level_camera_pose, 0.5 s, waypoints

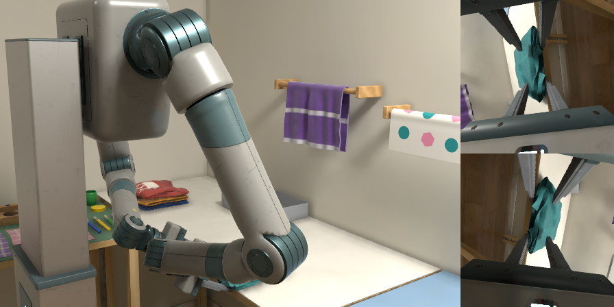R 6 603 1280, 64 50 59, 42 -87 28, 46. L -57 602 1370, 79 50 36, -42 86 -28, 46. Base. Camera 631, 0 20 98, 100 -1 0
R501651570564550559542413528046 L486650592579550536458586472046 B500500500

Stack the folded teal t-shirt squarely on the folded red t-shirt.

R502649570564549559542413528033 L486649593579549536459587472033
